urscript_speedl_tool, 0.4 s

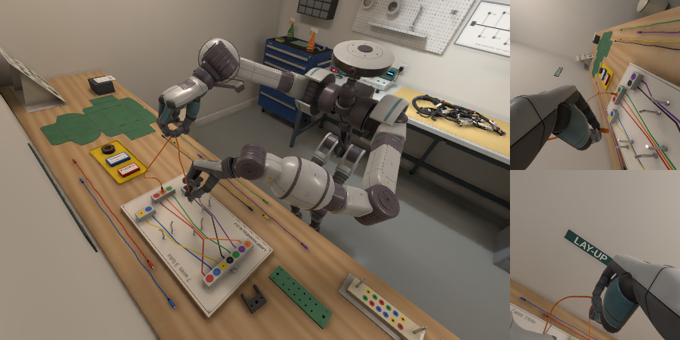R -189 386 539, -26 93 -27, -63 -37 -68, 0, tips 24 50 134, 28 65 136, 9 56 79. L -150 591 507, -51 76 -40, 72 13 -68, 0, tips 21 -48 153, 26 -68 155, 9 -54 79. Base. Camera 777, 7 67 74, 99 -11 0

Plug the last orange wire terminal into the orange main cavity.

speedl(in_tool([0.179, -0.088, 0.057, 0.27, 0.00, 0.00]), a=5) # right
rq_move(255) # right
set_thumb([0.000, 0.000, 0.000]) # right
set_index([0.000, 0.000, 0.000]) # right
set_middle([0.000, 0.000, 0.000]) # right
speedl(in_tool([0.055, 0.239, -0.094, 0.03, -0.01, -0.03]), a=5) # left
rq_move(255) # left
set_thumb([0.000, 0.000, 0.000]) # left
set_index([0.000, 0.000, 0.000]) # left
set_middle([0.000, 0.000, 0.000]) # left
set_base([0.000, 0.000, 0.000])
